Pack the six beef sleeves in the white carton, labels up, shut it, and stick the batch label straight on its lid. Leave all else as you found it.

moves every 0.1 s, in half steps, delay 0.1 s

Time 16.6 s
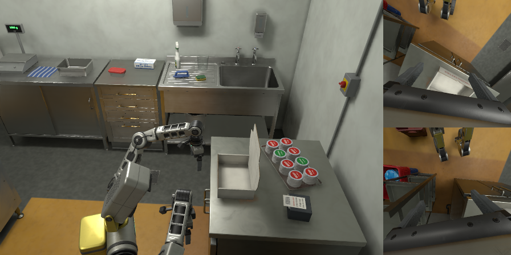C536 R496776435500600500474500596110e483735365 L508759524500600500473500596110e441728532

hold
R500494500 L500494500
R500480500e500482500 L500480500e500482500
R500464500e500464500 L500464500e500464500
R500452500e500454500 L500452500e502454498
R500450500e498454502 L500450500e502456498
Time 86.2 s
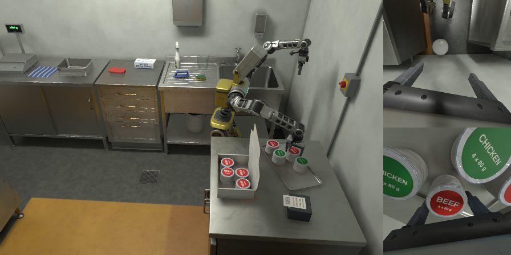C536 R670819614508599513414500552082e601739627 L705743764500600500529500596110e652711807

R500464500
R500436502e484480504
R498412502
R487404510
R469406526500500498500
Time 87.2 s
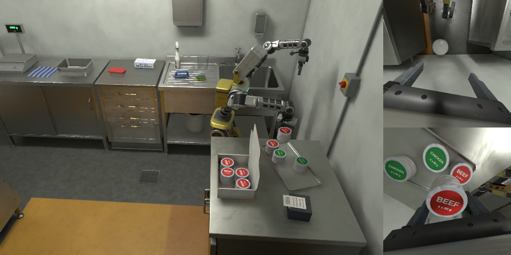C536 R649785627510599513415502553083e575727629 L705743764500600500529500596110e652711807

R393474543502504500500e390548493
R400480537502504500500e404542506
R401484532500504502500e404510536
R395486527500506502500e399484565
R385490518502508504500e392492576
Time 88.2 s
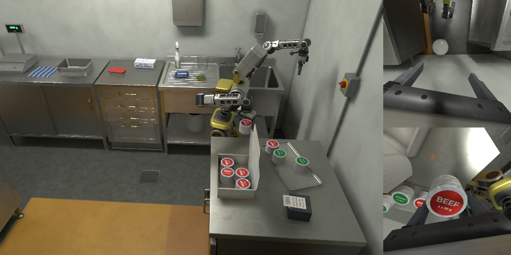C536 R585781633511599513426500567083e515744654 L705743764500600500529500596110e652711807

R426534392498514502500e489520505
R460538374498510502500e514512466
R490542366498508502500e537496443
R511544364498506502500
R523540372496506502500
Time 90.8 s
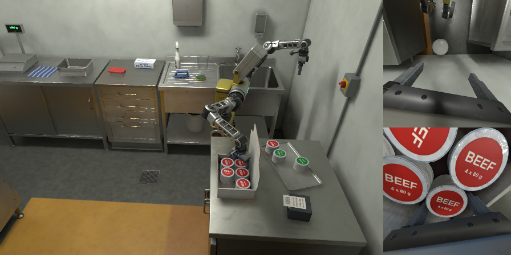C536 R580820584512599511434500575090e529753634 L705743764500600500529500596110e652711807

hold
R500486500
R500462500
R496436502
R489416509498498500500e488486516
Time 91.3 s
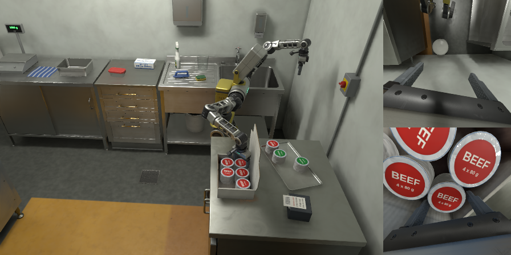C536 R579812584512599511434500575090e528752635 L705743764500600500529500596110e652711807

R477406529498494500500e475482529
R462404555498490500500e460472551
R458406582496488500500e450474567
R464412601496486500500e449476577
R484426613498484500500e457482574
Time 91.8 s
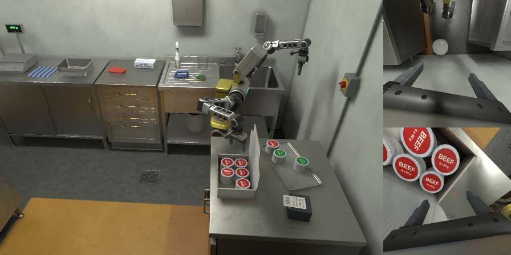C536 R571787600510599508427502569090e518746649 L705743764500600500529500596110e652711807

R507442620498484500500e466488565
R535462619496484500500e477498541
R562486611492486503500e494510503
R590510592487490510500e521488471
R609530567482492514500e556452447
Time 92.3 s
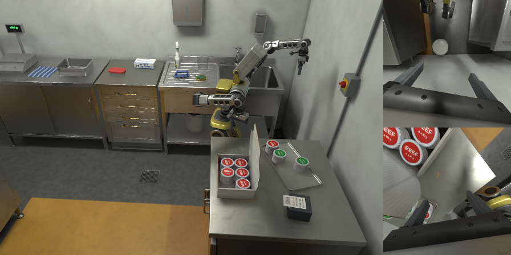C536 R582779629506600501419504559090e514743656 L705743764500600500529500596110e652711807

R614542544482492516500e586436427
R610546525482494514500
R602548512483494512500e619476405
R591544505489496509500e615506407
R582540498493498507500e606512428
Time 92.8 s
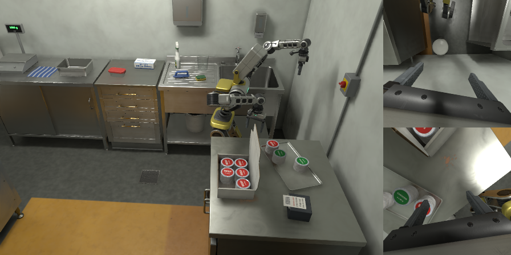C536 R608790636492598484415502553090e541733634 L705743764500600500529500596110e652711807

R576538493493498505500e599504452
R575540491493498505500e597488472
R579542488495498505500
R583542486494498503500
R579542484494498503500
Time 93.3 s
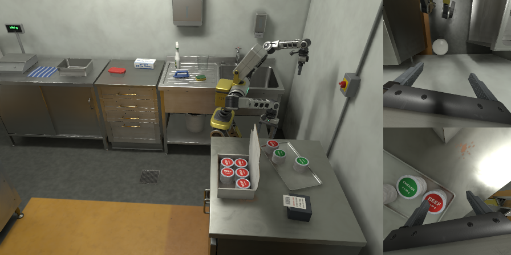C536 R628800633486596477414500552090e568728628 L705743764500600500529500596110e652711807

R571538485496498502500
R547526490498500500500
R522512495
R504504498500500498500
hold
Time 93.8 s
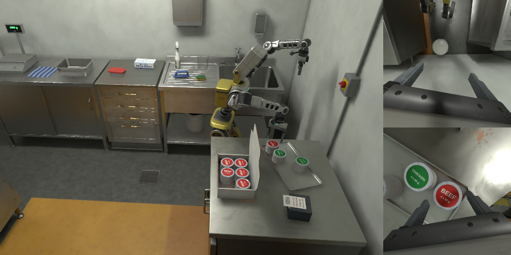C536 R638805631485596475414500551090e581726630 L705743764500600500529500596110e652711807

hold
hold
R500526498500500500506
R501554496
R502564498
R500554500
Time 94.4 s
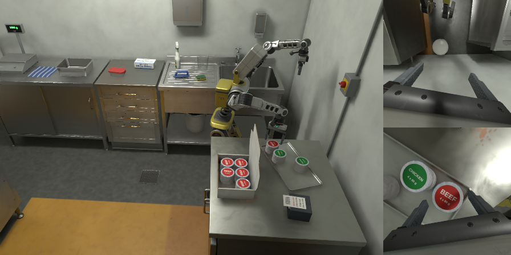C536 R638811631485596475414500551096e583728629 L705743764500600500529500596110e652711807

R498532500
R500512500
hold
hold
R500500500500500500484
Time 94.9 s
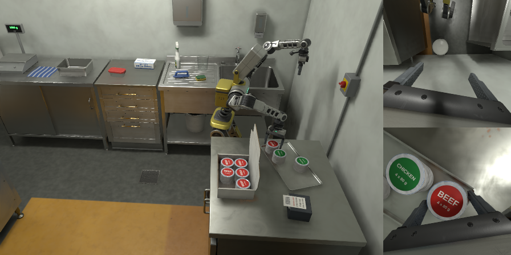C536 R639819631485596475414500551096e587730628 L705743764500600500529500596110e652711807

hold
hold
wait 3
R500496500
R500476500
R500450500
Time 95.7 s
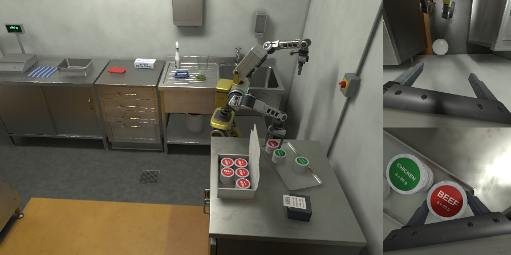C536 R638818630485596475414500551083e586729628 L705743764500600500529500596110e652711807

R500422502e468482506
R492406503
R473398509498500498500
R448398517
R420400520498500498500
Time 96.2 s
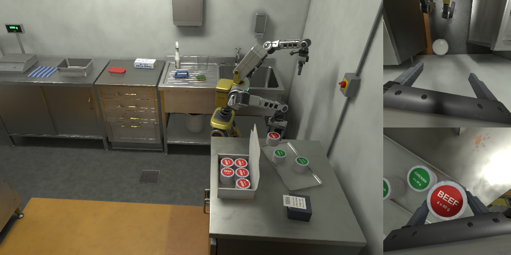C536 R635796632486596474414501551083e572724631 L705743764500600500529500596110e652711807

R401404518498500498500
R393412511498502498500
R390420504500504498500e394552505
R392430491502508498500e401550514
R397440480502512498500e401522546
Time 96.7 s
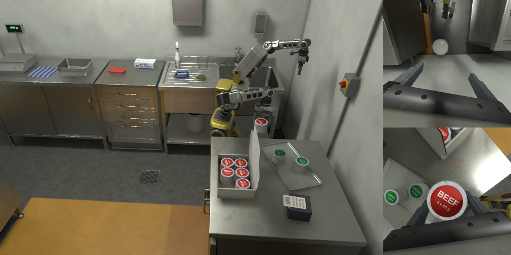C536 R608773635489596474415504552083e543734633 L705743764500600500529500596110e652711807

R395448467504520500500e399492581
R389454449510528499500e408480602
R390466427512532497500e431494579
R398482406508532499500
R414500390504526503500
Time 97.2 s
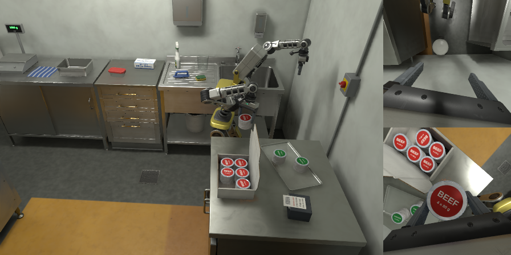C536 R580762621487598484428502569083e523734651 L705743764500600500529500596110e652711807

R427518380503518506500e502498498
R440532372499510506500e513494488
R448540369495506507500
R458548368493500507500
R464556369493498505500
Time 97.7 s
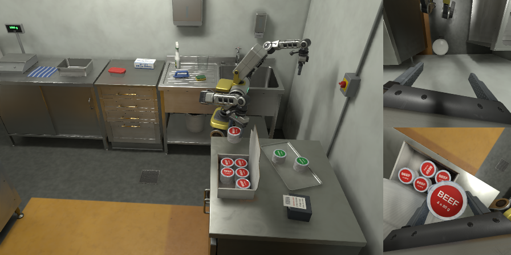C536 R564769589482598487437498577083e526736645 L705743764500600500529500596110e652711807

R468562371493498505500
R472564370493498505500
R476566372495496505500
R478568374495496505500
R480562390495498505500
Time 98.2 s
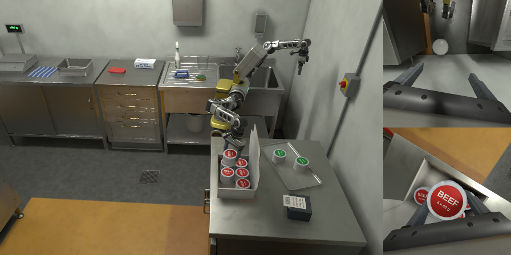C536 R557786556480597483434499576083e540746628 L705743764500600500529500596110e652711807

R483550413495498505500
R487532445
R491514475
hold
hold
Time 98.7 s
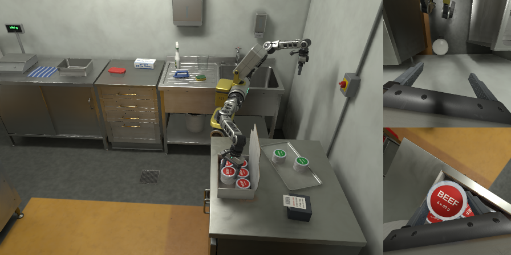C536 R554796540478596481434500575083e552754621 L705743764500600500529500596110e652711807

hold
R500522500
R502546502
R504564503
R502564504
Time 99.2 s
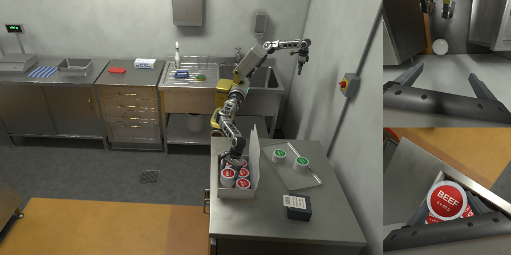C536 R554802540478596480434500575083e549756621 L705743764500600500529500596110e652711807

R503560506
R503552506
R500542504
R500534502
R500520500
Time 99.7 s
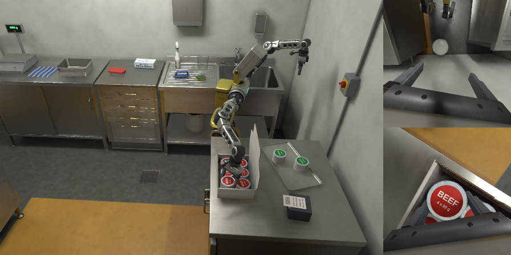C536 R555817541478596480434500575083e548758621 L705743764500600500529500596110e652711807

hold
R500500500
hold
R500502500500500500510
R500502500500500500506
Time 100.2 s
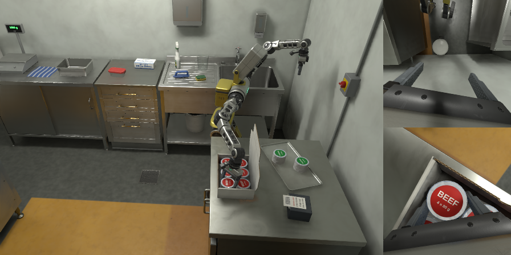C536 R555819541478596481434500575094e548758621 L705743764500600500529500596110e652711807

hold
hold
R500496500
R500476500
R500452500
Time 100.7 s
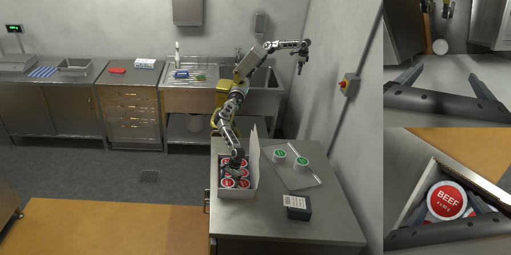C536 R555817541478596481434500575089e548758621 L705743764500600500529500596110e652711807

R498426500502500500500e502496500
R499410504504502498500
R494402517509506495500
R490400530511508495500
R491416539509506495500
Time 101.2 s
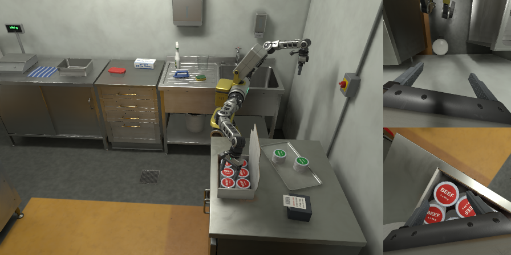C536 R554794544480597486436498577089e550754621 L705743764500600500529500596110e652711807

R494436547503504494500
R496454551497502494500
R496470553487500496500
R500482552481496496500
R505496556477496495500
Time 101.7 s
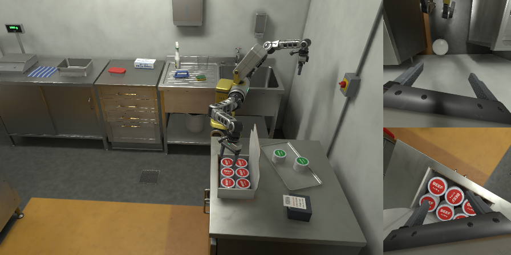C536 R553782557485597480437506577089e533747632 L705743764500600500529500596110e652711807

R510510561471496494500
R516526567469496492500
R527550571470498490500
R535568570475500491500e444530567
R535568554483500492500
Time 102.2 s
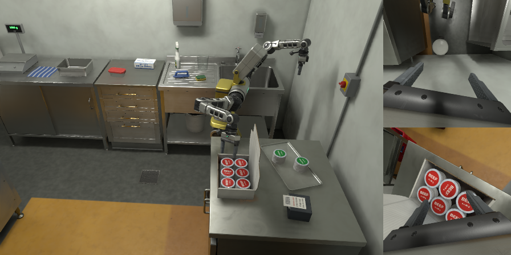C536 R557792575492589454437531571089e513751653 L705743764500600500529500596110e652711807

R528554535489500495500
R516530516
hold
hold
R500498500 L500498500
R500488500e500490500 L500488500e500488500
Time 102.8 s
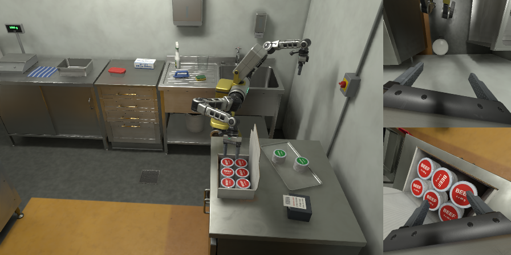C536 R561799579493586450438535570089e511753655 L705743764500600500529500596110e652711807

R500472500e500472500 L500472500e500472500
R500458500e500460500 L500458500e500460500
R500452500e500456500 L500454500e500456498
R500456500e500456500 L500456500e500458500
R500468500e500462500 L500468500e500462504
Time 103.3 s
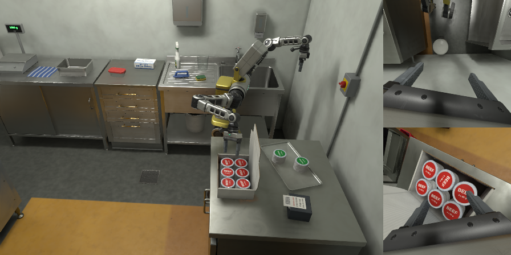C536 R561790580493587450438535570089e511743655 L705733764500600500529500596110e652702806

Re498480500 L500486500e500478504
R500496500
L500500500
hold
hold
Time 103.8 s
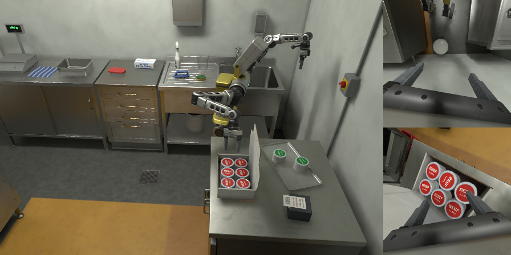C536 R561787580493587450437535570089e511741655 L705730764500600500529500596110e652699807

hold
B498500502
B494500506
B489500511
B484500515
R498500500 B479500519
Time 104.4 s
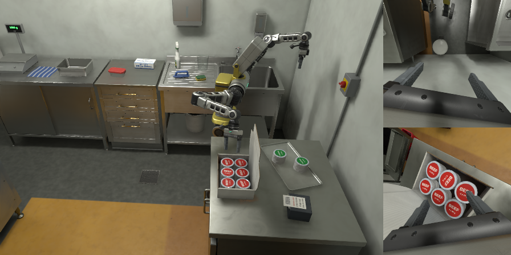C536 R562787580494587450436535568089e510741654 L702730768500600500527500596110e646699810

B475499523
R500500500 L498500502 B470499527
B466499532
B462499536
B458499539
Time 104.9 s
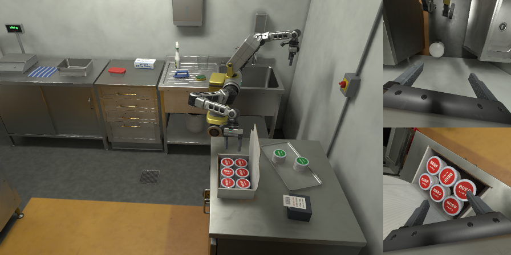C536 R564787583499587450430535562089e504741651 L684730784500600500517500598110e623699821

R500500500 B455498542
L498498500 B451498546
B447497550
R500500500 B444497553
B441497556
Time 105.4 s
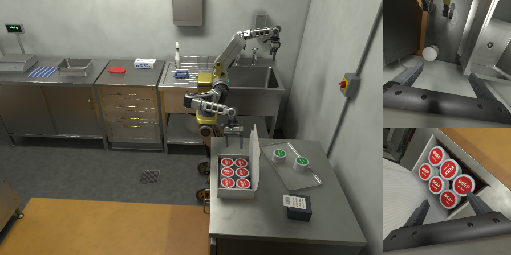C536 R566787588508587451420535549089e496741645 L651730806500600500501500600110e583699833

B438497558
R500500500 B435497561
B433496563
B431496565
L500500500 B429495567
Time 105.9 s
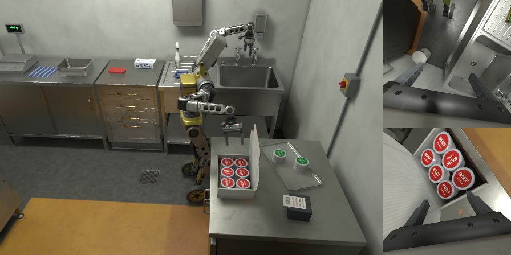C536 R568787596519587453411535530089e487741635 L602730827500600500478500598110e529699838

B427495569
R500500500 B425495570
B425495571
B424495571
B424495572
